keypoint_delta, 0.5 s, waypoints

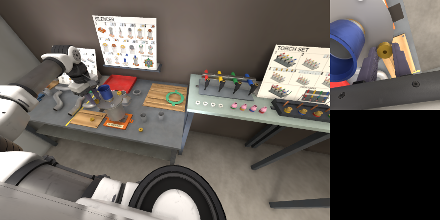R -355 399 420, 0 100 0, -35 0 -94, 25. Base. Head 11 49. Camera 609, 0 75 66, 100 0 0

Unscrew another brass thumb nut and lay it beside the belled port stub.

R501500500470500472530500527 B500500500 E500500
